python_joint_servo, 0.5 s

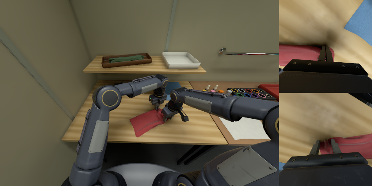R joints -10 12 1 113 -21 57 -3, 392 -183 18, 5 5 -100, -43 90 3, 38. L joints -29 59 21 59 -29 83 -101, 481 -125 19, -7 -2 -100, 43 -90 -2, 2. Torso joints 308. Base. Head 0 42. Camera 56 -1 549, 74 0 -67, 0 -100 0
right.servo_j([-0.180, 0.212, 0.013, 1.977, -0.366, 0.992, -0.050])
right.gripper.move(0.038)
left.servo_j([-0.513, 1.030, 0.374, 1.031, -0.511, 1.442, -1.771])
left.gripper.move(0.002)
torso.move(0.308)
base.move(0.000, 0.000, 0.000)
head.move(-0.001, 0.735)

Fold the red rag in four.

right.servo_j([-0.204, 0.274, 0.018, 1.914, -0.375, 1.061, -0.018])
left.servo_j([-0.485, 1.053, 0.394, 0.987, -0.473, 1.480, -1.805])
left.gripper.move(0.004)
head.move(-0.001, 0.736)
